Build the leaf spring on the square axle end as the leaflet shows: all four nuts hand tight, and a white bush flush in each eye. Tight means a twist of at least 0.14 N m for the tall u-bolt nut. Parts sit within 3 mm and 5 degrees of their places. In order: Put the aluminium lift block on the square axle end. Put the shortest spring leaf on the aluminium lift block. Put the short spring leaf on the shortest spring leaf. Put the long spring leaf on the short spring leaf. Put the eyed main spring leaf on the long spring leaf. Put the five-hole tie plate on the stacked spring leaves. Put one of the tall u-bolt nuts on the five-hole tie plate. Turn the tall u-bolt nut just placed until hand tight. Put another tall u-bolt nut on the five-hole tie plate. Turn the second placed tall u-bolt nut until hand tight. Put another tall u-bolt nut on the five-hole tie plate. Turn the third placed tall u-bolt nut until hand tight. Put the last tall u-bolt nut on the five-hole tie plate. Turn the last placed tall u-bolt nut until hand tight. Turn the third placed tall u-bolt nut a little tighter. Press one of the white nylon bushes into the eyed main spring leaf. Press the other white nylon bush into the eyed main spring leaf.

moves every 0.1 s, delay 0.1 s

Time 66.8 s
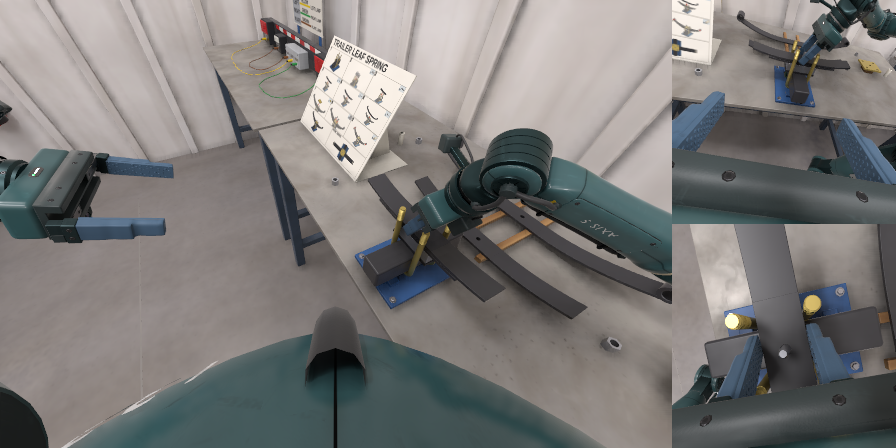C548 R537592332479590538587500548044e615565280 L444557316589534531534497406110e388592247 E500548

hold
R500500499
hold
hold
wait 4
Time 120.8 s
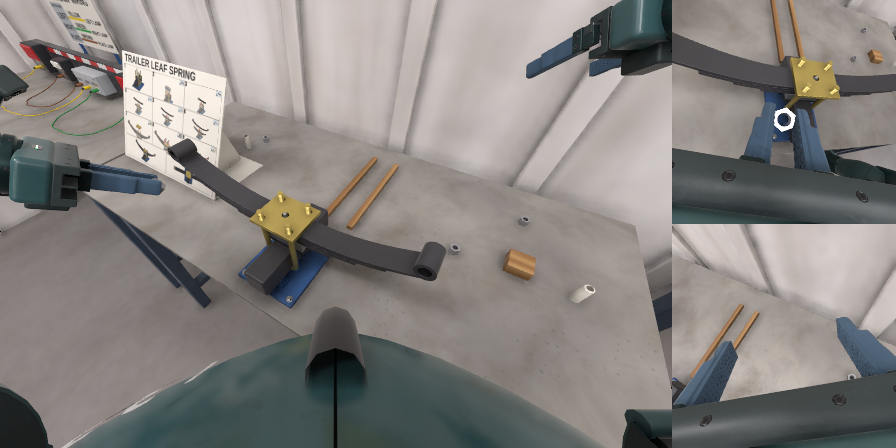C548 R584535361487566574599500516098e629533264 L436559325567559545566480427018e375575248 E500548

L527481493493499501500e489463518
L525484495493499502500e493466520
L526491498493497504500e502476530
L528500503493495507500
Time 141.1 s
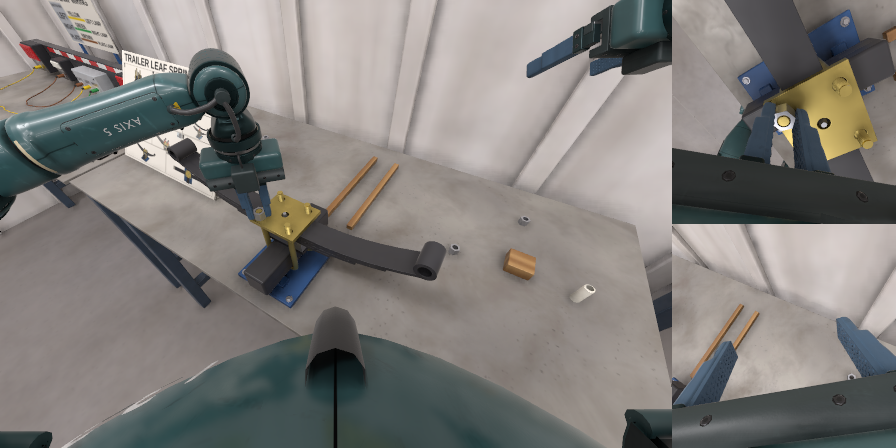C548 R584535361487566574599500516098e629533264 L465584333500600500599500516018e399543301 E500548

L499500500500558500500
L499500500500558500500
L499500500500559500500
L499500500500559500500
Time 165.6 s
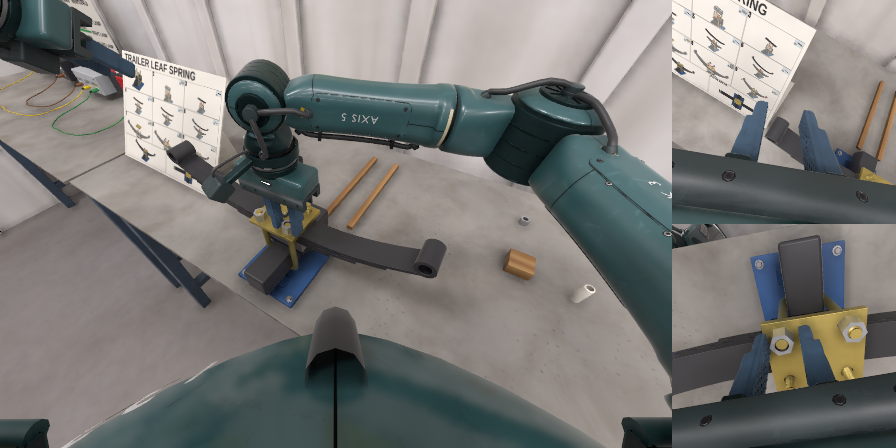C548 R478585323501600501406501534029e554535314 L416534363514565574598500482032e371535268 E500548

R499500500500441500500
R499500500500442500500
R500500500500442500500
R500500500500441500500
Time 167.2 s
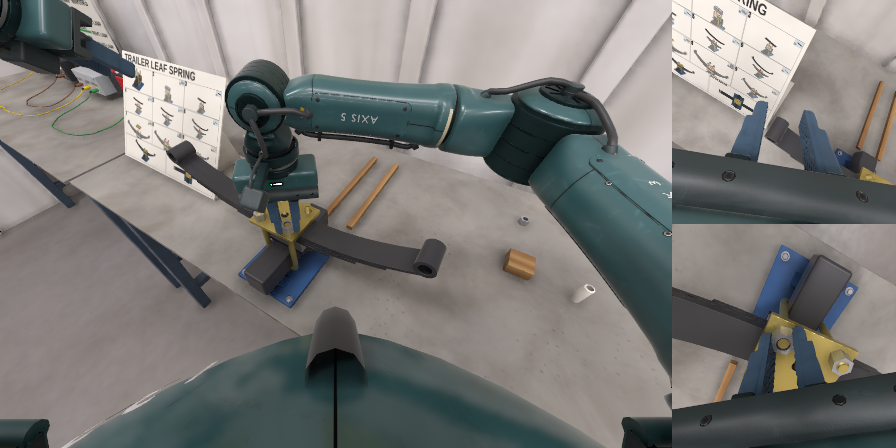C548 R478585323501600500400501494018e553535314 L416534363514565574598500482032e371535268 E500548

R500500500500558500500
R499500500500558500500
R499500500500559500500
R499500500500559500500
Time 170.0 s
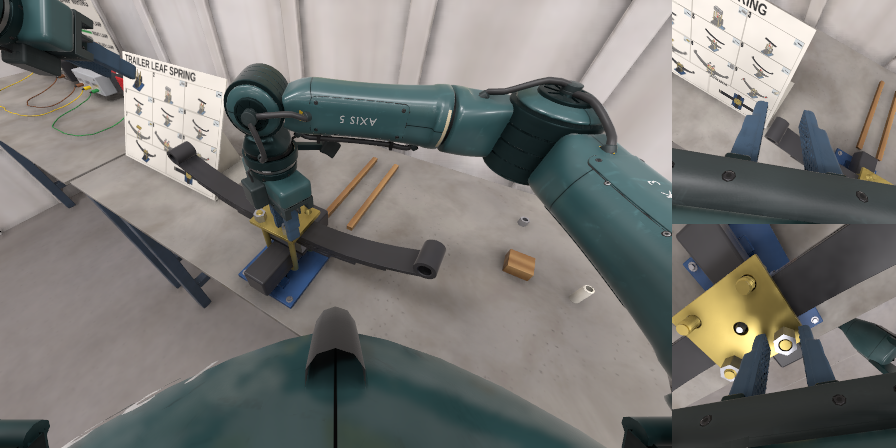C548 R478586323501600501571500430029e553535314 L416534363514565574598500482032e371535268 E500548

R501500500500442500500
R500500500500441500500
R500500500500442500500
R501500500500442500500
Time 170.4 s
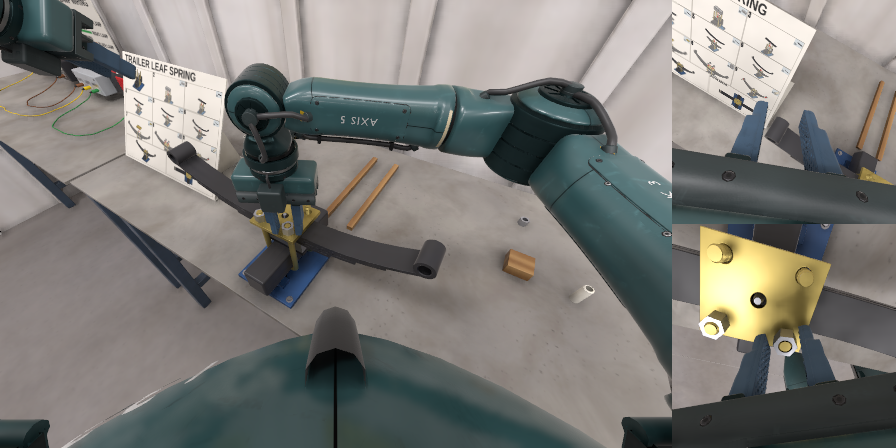C548 R478586323501600501600499508029e553535314 L416534363514565574598500482032e371535268 E500548

R501500500500442500500
R500500501500441500500
R500500501500441500500
R500500500500442500500
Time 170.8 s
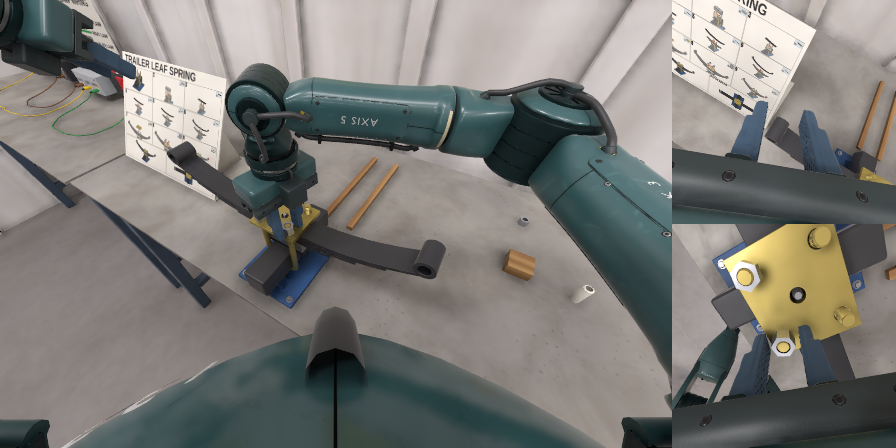C548 R478586323501600501558499582029e553535314 L416534363514565574598500482032e371535268 E500548

R500500500500442500500
R500500501500441500500
R500500501499441500500
R500500500499441500500
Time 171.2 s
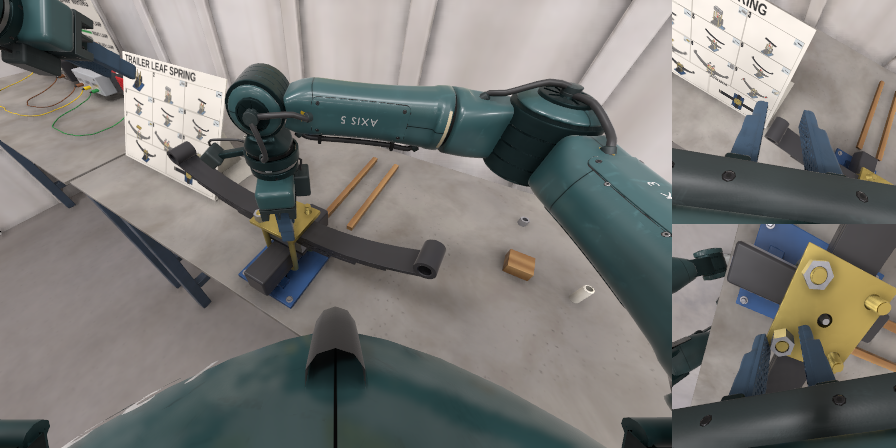C548 R478586323501600501475500597029e553536314 L416534363514565574598500482032e371535268 E500548

R500500500500441500500
R500500500500441501500
R499500501500442501500
R499500500500442500500
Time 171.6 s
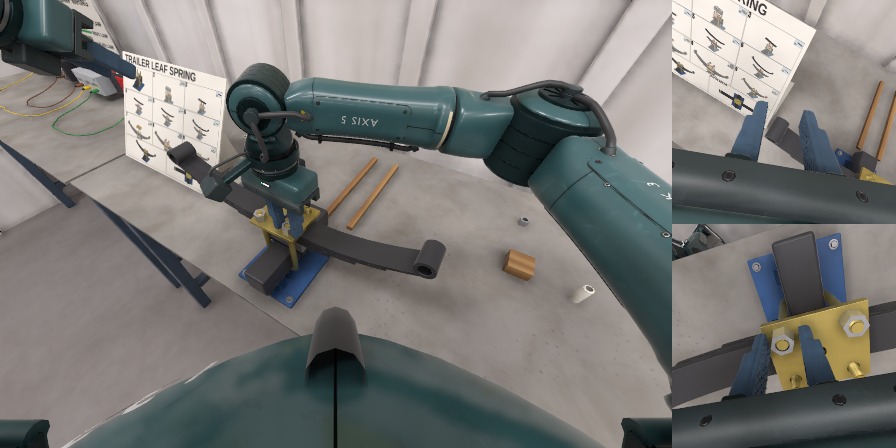C548 R478586323501600500410501543029e554536314 L416534363514565574598500482032e371535268 E500548

R499500500500442500500
R500499500500441500500
R500500500500442500500
R500500500500442500500
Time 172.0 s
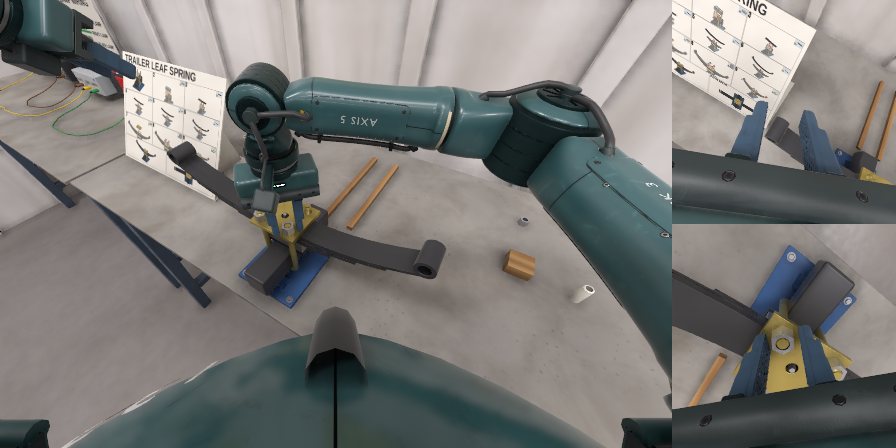C548 R478586323501600500409501459029e553536314 L416534363514565574598500482032e371535268 E500548

R499500499500441500500
R499500499500454500500
R500500500500477500500
R500500500500494500471
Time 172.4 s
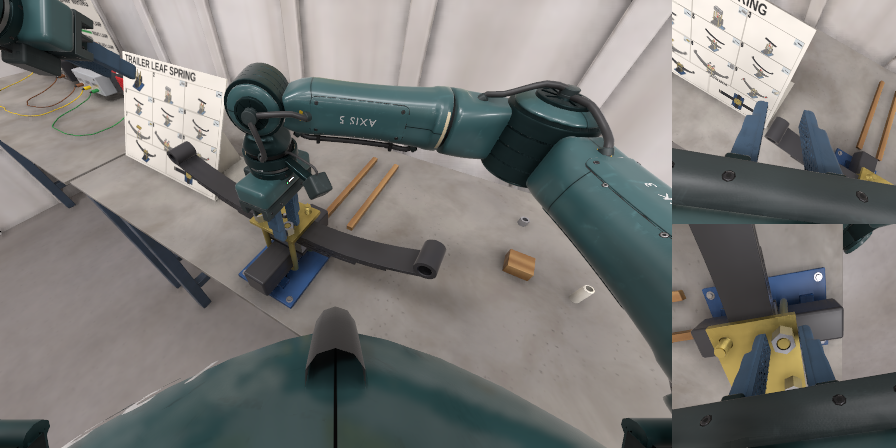C548 R478586323501600500460501408029e553536314 L416534363514565574598500482032e371535268 E500548

hold
R500500500500513500500
R501500501500537500500
R501500501500553500500
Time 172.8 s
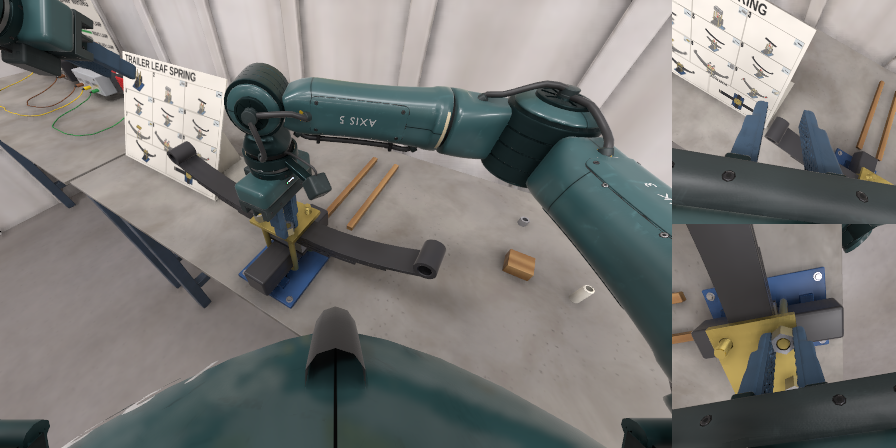C548 R478586323501600500448501414019e553536314 L416534363514565574598500482032e371535268 E500548

R501500501500558500500
R501500500500559499500
R500500500500558499500
R500500500500558500500
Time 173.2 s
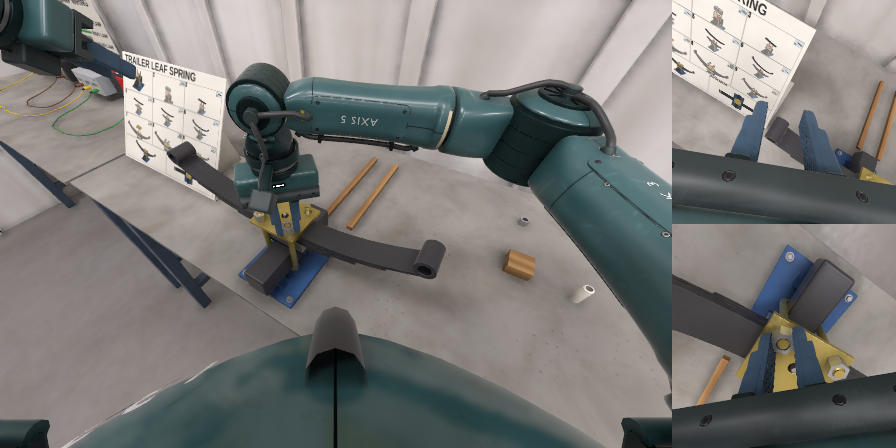C548 R478586323501600500401501484018e553536314 L416534363514565574598500482032e371535268 E500548

R500500500500558500500
R500500500500559500500
R499500500500559500500e500502500
R499500500500558500500
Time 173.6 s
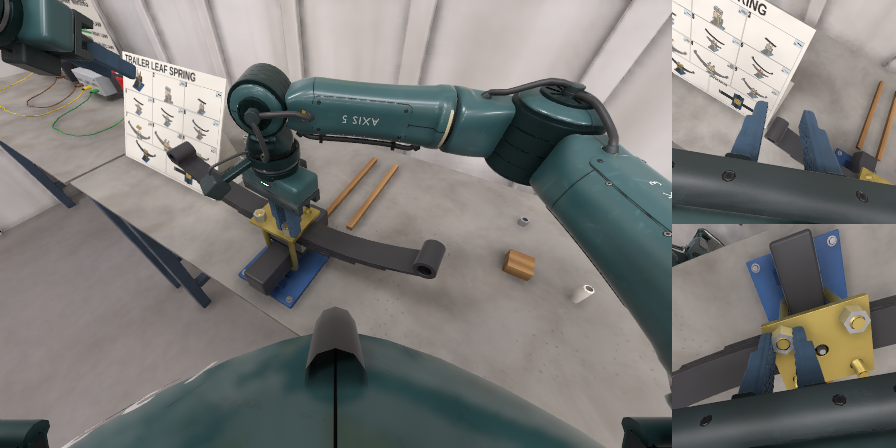C548 R479586323501600500424501565018e554535314 L416534363514565575598500482032e371535268 E500548

R499500500500558500500
R498500500500559500500
R498500500500559500500
R498500501500559500500
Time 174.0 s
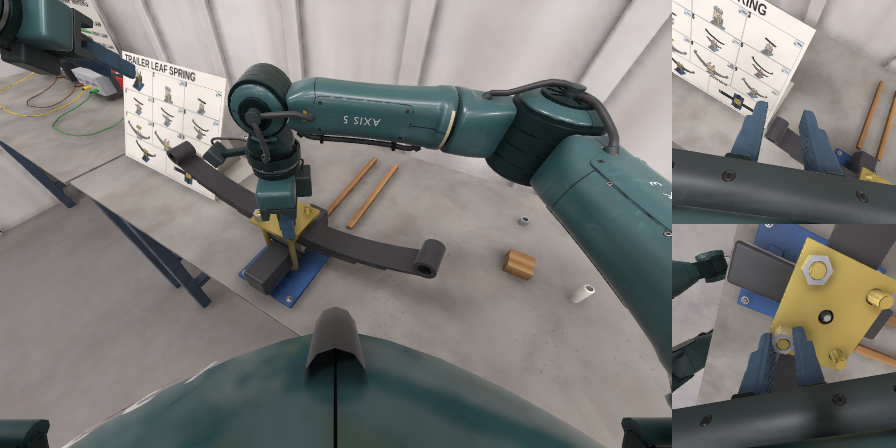C548 R479586323501600500501500600018e554536314 L416534363514565575598500482032e371535268 E500548

R498500501500558500500
R498500501500558500500
R498500502500559500500
R498500502500559499500
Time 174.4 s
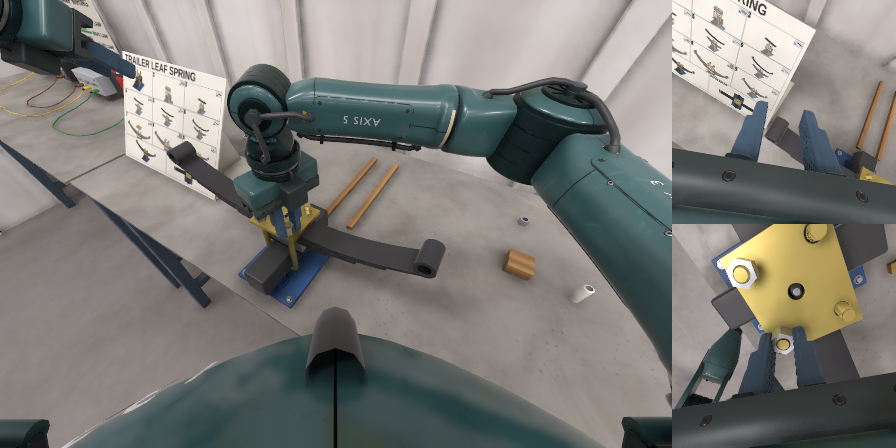C548 R479586322501600500577499564018e554535314 L416534363514565575598500482032e371535268 E500548

R498500502500559499500e496501500
R498500503501559500500
R498500503501559500500
R499500503501559500500
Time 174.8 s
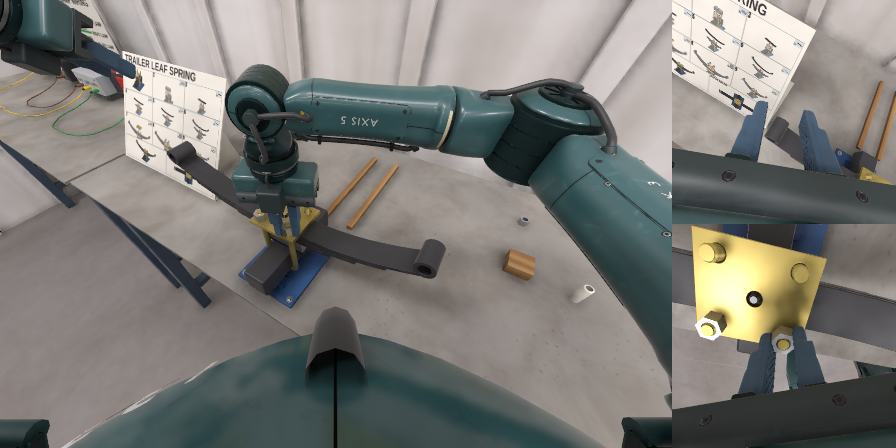C548 R478586322501600500598499483018e553535314 L416534363514565575598500482032e371535268 E500548

R499500503501559499500
R500500503501545499500
R500500502501523500500
hold
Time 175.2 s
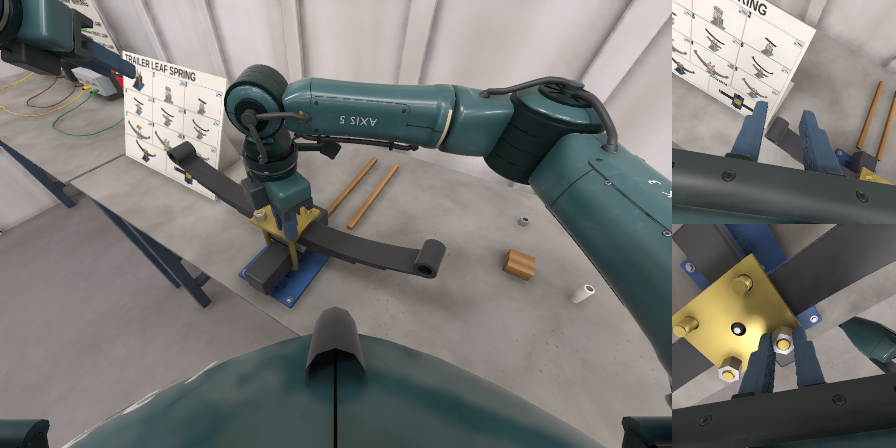C548 R478586322501600500562499421018e553535314 L416534363514565575598500482032e371535268 E500548

hold
R500500502500500500511
hold
hold
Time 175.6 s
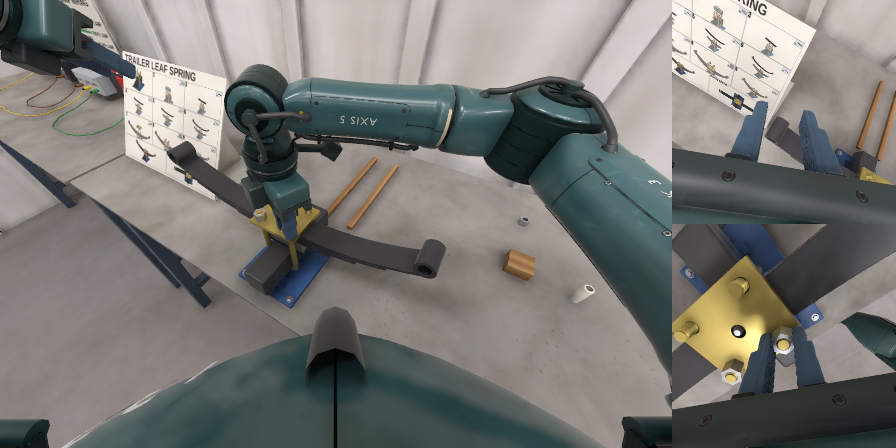C548 R478586323501600500560499420022e553535314 L416534363514565575598500482032e371535268 E500548

hold
R500500500501496500500
R501500500501475500500
R501500500500454500500
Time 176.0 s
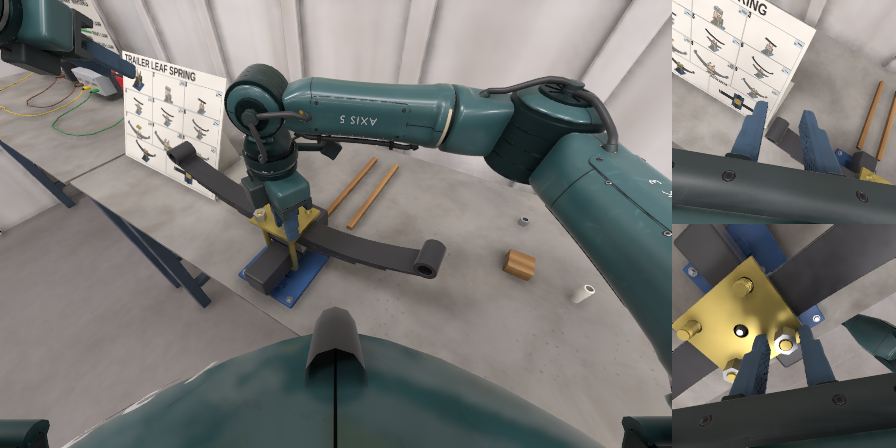C548 R478586323501600501565500424029e553535314 L416534363514565574598500482032e371535268 E500548

R500500500500444500500
R500500499500442500500
R500500499500441500500
R501500500500441500500
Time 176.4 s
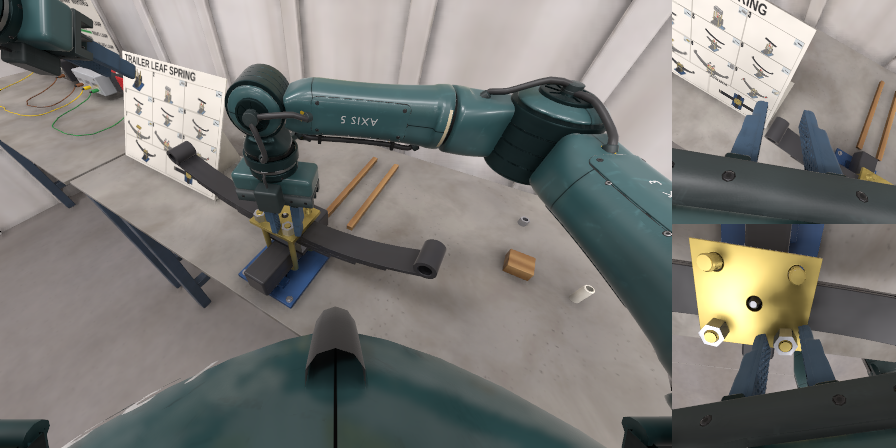C548 R478586323501600501600499497029e553535314 L416534363514565574598500482032e371535268 E500548

R501500501500442500500
R501500501500442500500
R500500500500442500500
R500500500500441500500
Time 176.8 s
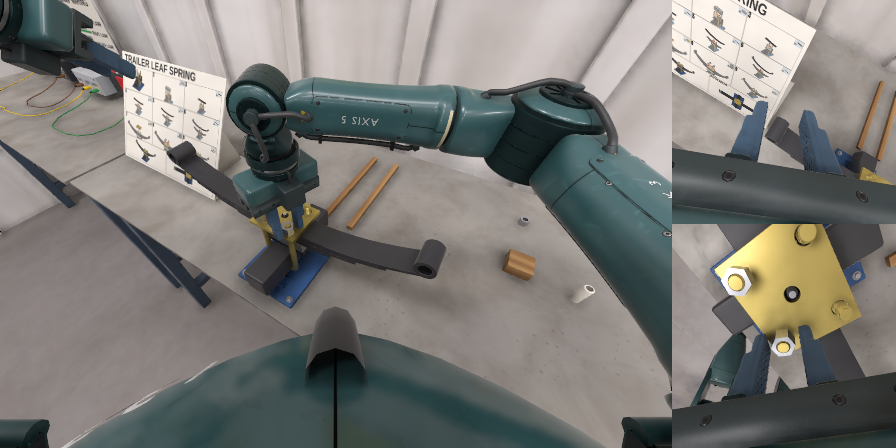C548 R479586323501600500567499574029e554535314 L416534363514565574598500482032e371535268 E500548

R500500500500441500500
R500500501500441500500
R500500501500441500500
R500500501500441500500
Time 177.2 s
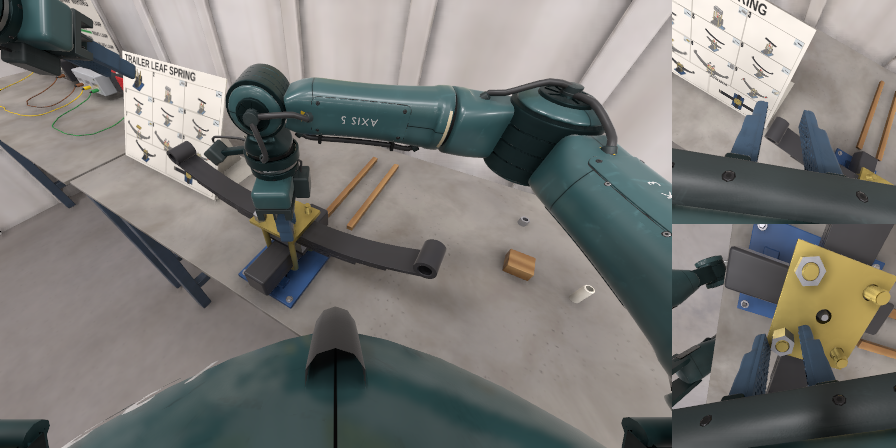C548 R479586323502600501486500599029e553535314 L416534363514565574598500482032e371535268 E500548

R500500500500442500500
R499500500499442500500
R499500500499441500500
R499500500500441501500
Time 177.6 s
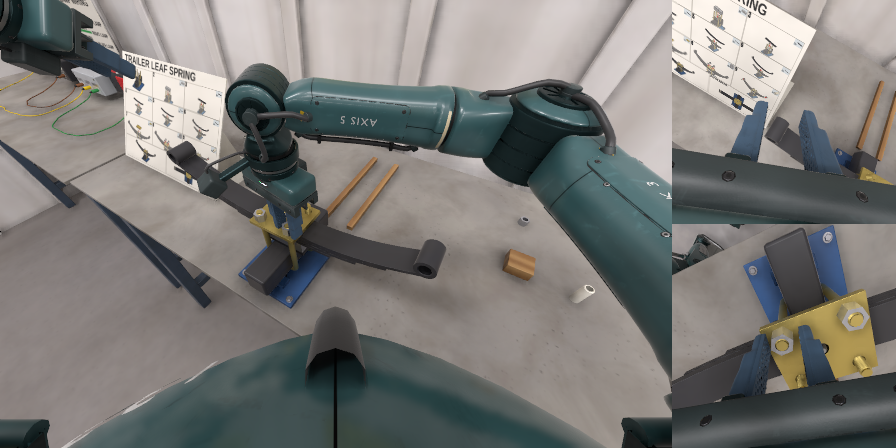C548 R478586323502600500415501553029e553536314 L416534363514565574598500482032e371535268 E500548

R500500500500442501500
R500500500500442500500
R500500500500442500500
R499500500500441500500
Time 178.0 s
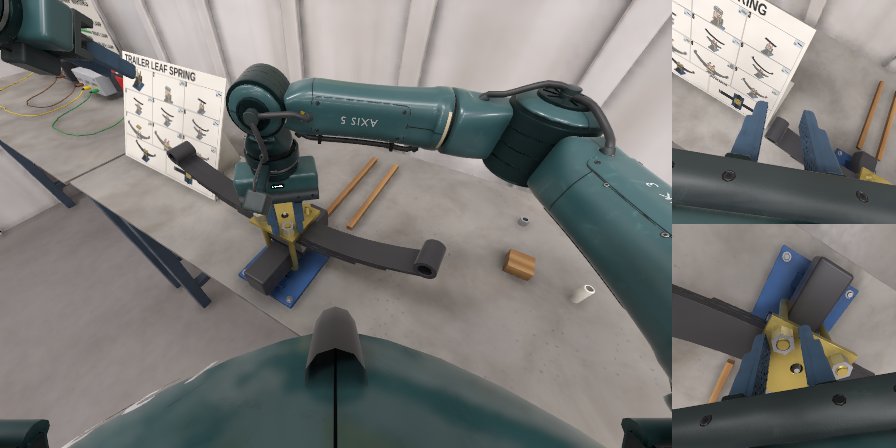C548 R478586323501600500405501469029e553536314 L416534363514565574598500482032e371535268 E500548

R499500500500441500500
R500500500500446500500
R500500500500466500500
R500500500500488500471
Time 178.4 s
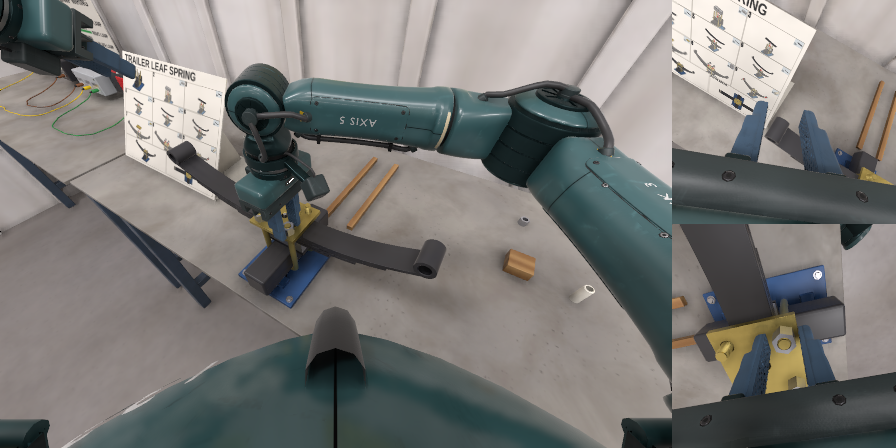C548 R478586323501600500457501410029e553536314 L416534363514565574598500482032e371535268 E500548

hold
R500500500500504500500
R501500501500525500500
R501500501500547500500
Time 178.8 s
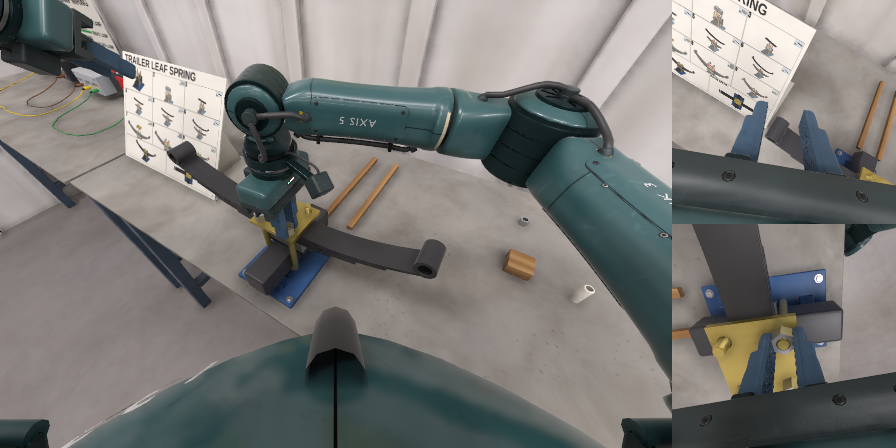C548 R478586323501600500455501411019e553536314 L416534363514565575598500482032e371535268 E500548

R501500501500558500500
R501500501500560499500
R500500500500560499500
R500500500500560500500
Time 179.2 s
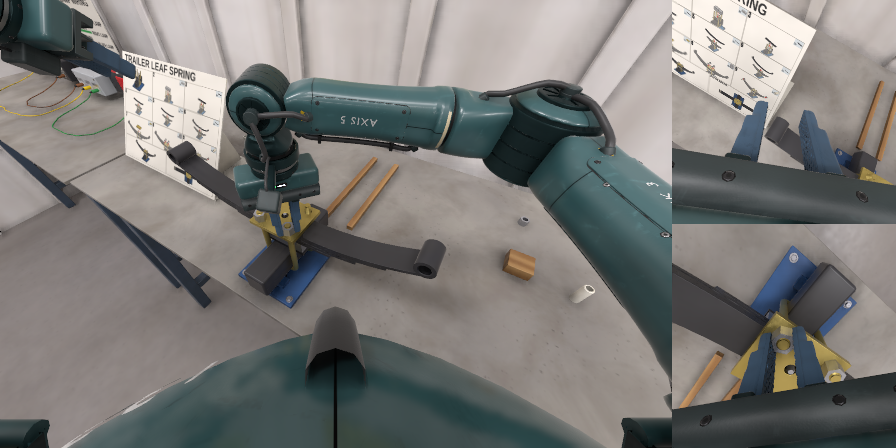C548 R478586323501600500403501475018e553536314 L416534363514565575598500482032e371535268 E500548

R500500500500560500500
R500500500500560500500
R499500500500560500500e500502500
R499500500500560500500
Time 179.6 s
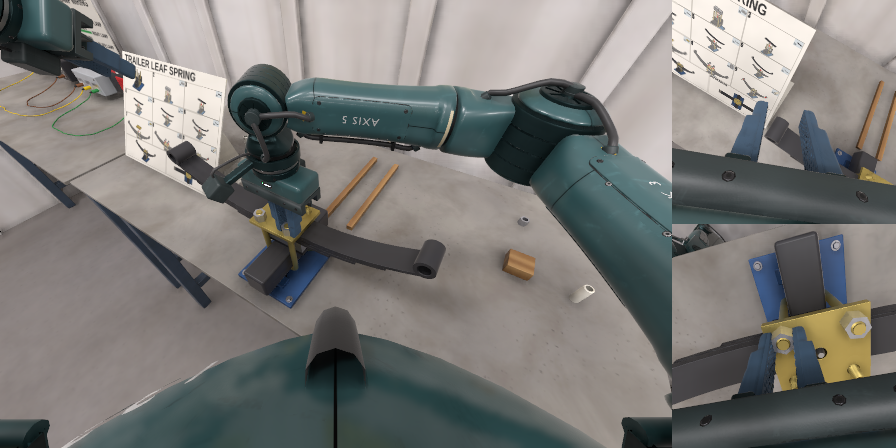C548 R479586323501600500420501560018e554535314 L416534363514565575598500482032e371535268 E500548

R499500500500560499500
R498500500500561499500
R498500500500560500500
R498500501501560500500
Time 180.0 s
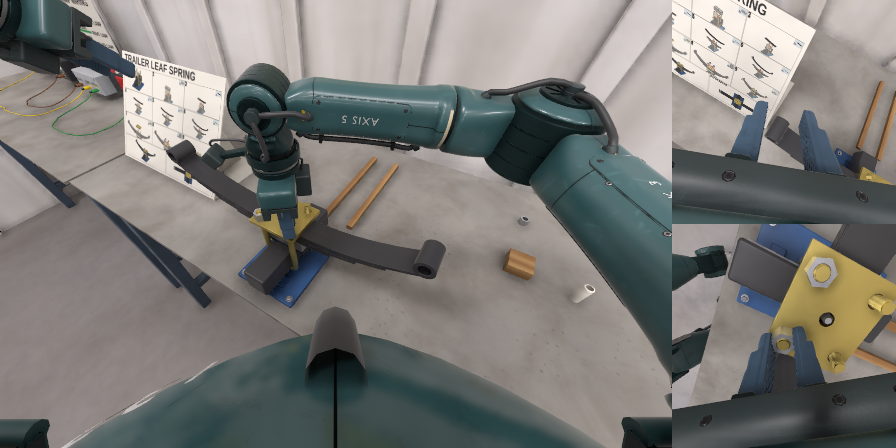C548 R479586323502600500496500600018e554535314 L416534363514565575598500482032e371535268 E500548

R498500501501561500500
R498500501501561500500
R498500502501560500500
R498500502501560500500e500503500
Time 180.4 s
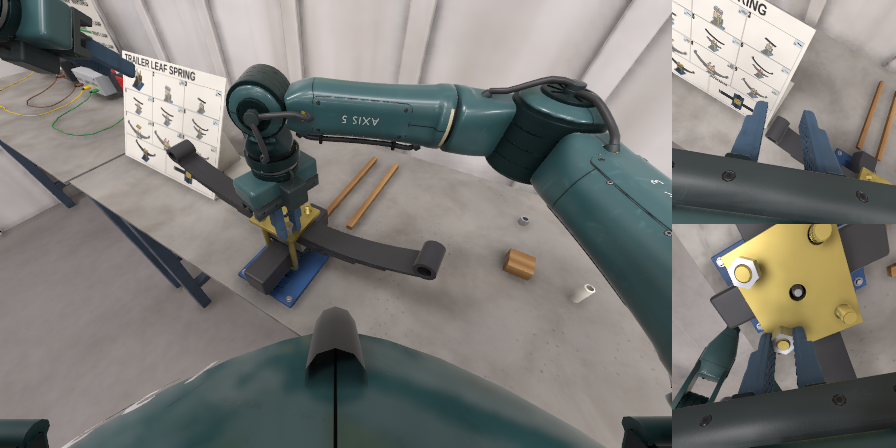C548 R479586322502600500575499566018e554535314 L416534363514565575598500482032e371535268 E500548

R498500502501561500500
R498500502501558500500
R499499503501544500500
R499499503500529500500
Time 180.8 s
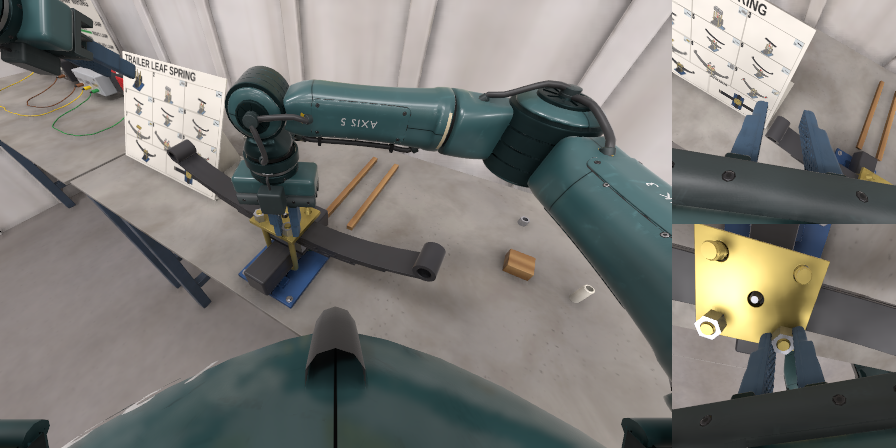C548 R478586322501600500599499488019e553536314 L416534363514565575598500482032e371535268 E500548

R499499502500521500500
R499499501501519500500
R499499500501512500500
hold
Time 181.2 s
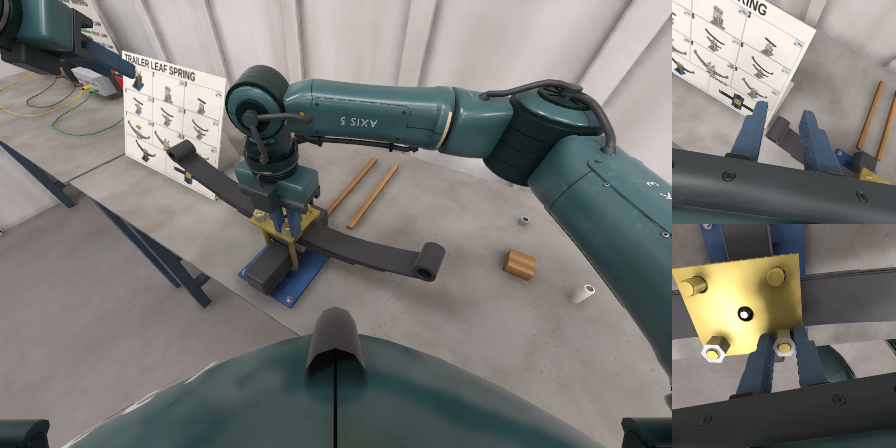C548 R478586323502600501591499459021e553536314 L416534363514565574598500482032e371535268 E500548

hold
R499499500500500501513
hold
hold
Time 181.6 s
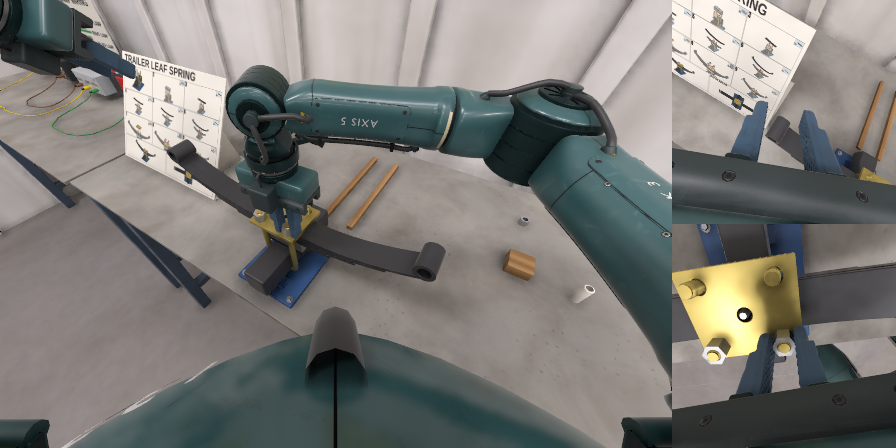C548 R478586323501600501591499458025e553536314 L416534363514565574598500482032e371535268 E500548

hold
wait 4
R500498500
R500494500
R500488500
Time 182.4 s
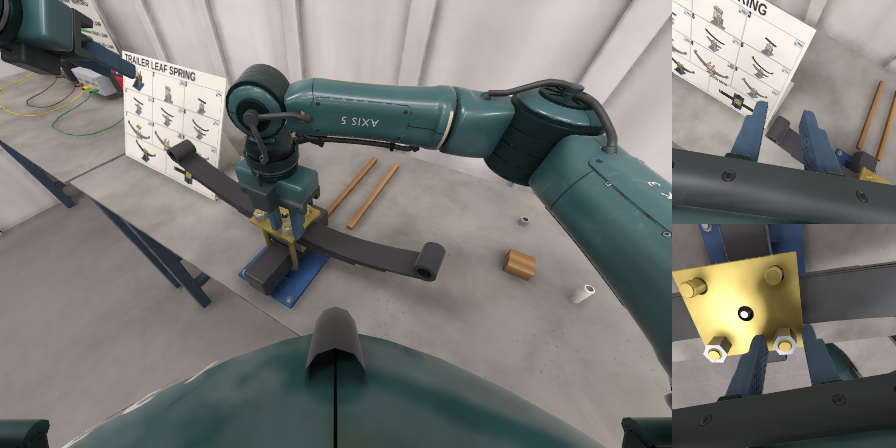C548 R478586323501600501591500458034e554535314 L416534363514565574598500482032e371535268 E500548

R500483500
R502481501
R506481502499500500512
R512486504499499500500
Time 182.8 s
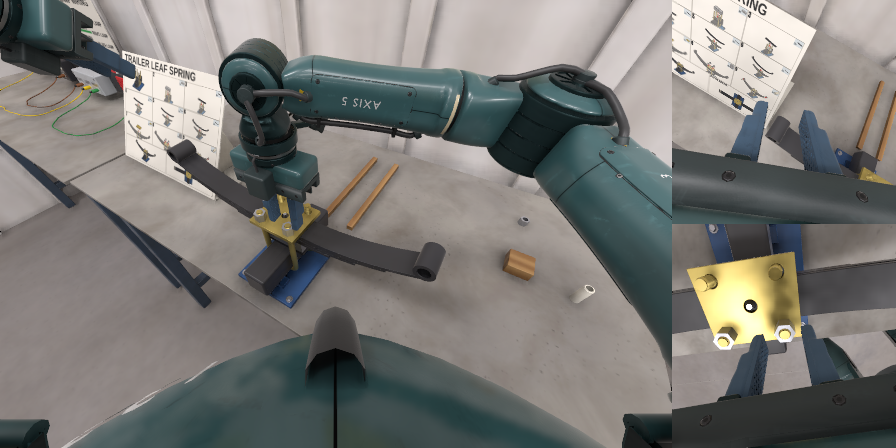C548 R479579323501600501591500458034e554532314 L416534363514565574598500482032e371535268 E500548

R518491506500498500500
R522496507500498500500
R524499508499498500500
R525501508499497500500
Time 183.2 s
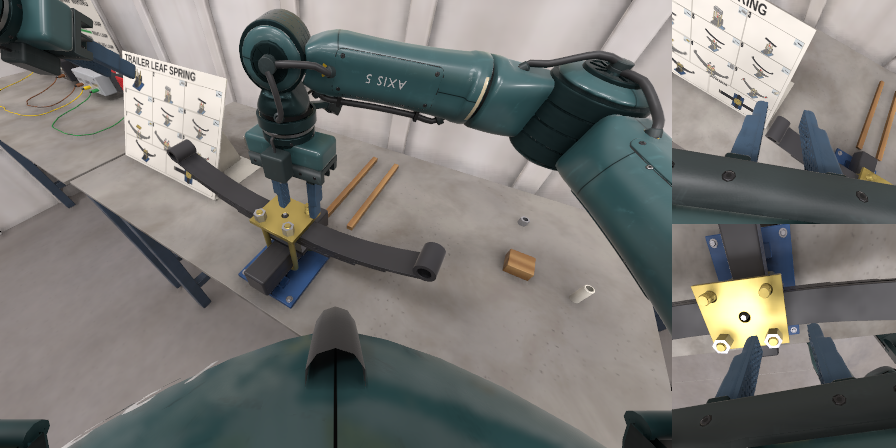C548 R486575325501600500592499460046e560530314 L416534363514565575598500482032e371535268 E500548

R525502509499497500500
R525503509499498500500
R525504509499498500500
R526504508500498500500
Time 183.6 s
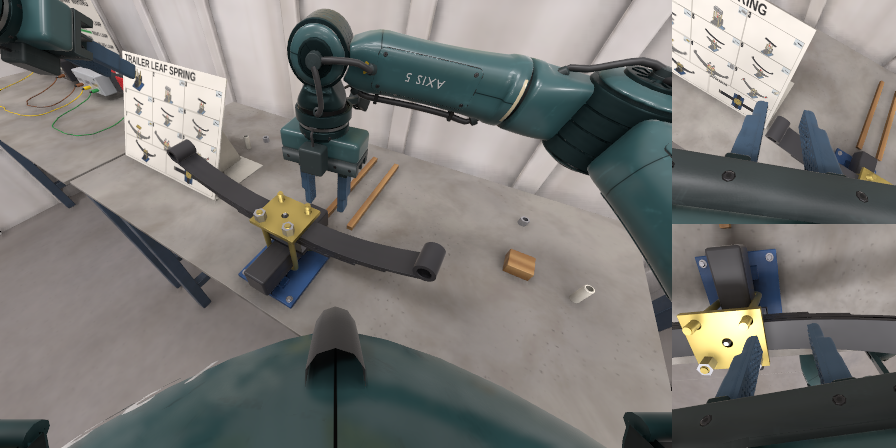C548 R496576329501600499593499463046e570531313 L416534363514565575598500482032e371535268 E500548

R527505509500498500500
R532507511499497500500
R538509513499496500500
R546511515499496500500
